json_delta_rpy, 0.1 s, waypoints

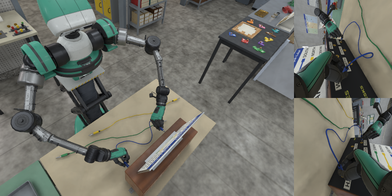R 625 -154 57, 63 6 -77, -10 99 0, 3, tips 16 34 125, 16 58 126, 6 45 65, -10 43 57, -22 41 52. L 629 120 123, 62 -1 -78, 0 100 -2, 3, tips 15 -33 125, 16 -57 126, 6 -45 65, -10 -42 57, -22 -41 52. Base. Camera 843 -329 991, -38 49 -78, 71 70 9

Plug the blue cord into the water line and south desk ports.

{"right": {"position": {"x": 7.8, "y": 0.3, "z": 0.6}, "rotation": {"roll": -0.1, "pitch": 0.0, "yaw": 0.5}, "grip": 0.00, "thumb": {"thumb_x": 0.8, "thumb_y": 6.4, "thumb_z": -1.6}, "index": {"index_x": 0.6, "index_y": -5.8, "index_z": -1.4}, "middle": {"middle_x": 0.0, "middle_y": 0.0, "middle_z": 0.2}, "ring": {"ring_x": -0.5, "ring_y": -0.5, "ring_z": -0.5}, "little": {"little_x": 0.3, "little_y": -0.1, "little_z": 0.2}}, "left": {"position": {"x": 7.1, "y": 0.2, "z": 0.4}, "rotation": {"roll": 0.1, "pitch": 0.0, "yaw": 0.2}, "grip": 0.00, "thumb": {"thumb_x": 0.9, "thumb_y": -8.5, "thumb_z": -2.2}, "index": {"index_x": 0.8, "index_y": 8.0, "index_z": -1.7}, "middle": {"middle_x": 0.0, "middle_y": 0.1, "middle_z": 0.0}, "ring": {"ring_x": -0.4, "ring_y": -0.3, "ring_z": -0.3}, "little": {"little_x": 0.7, "little_y": 0.0, "little_z": -0.9}}, "base": {"forward": 0.2, "left": -0.1, "turn_left": -0.1}}
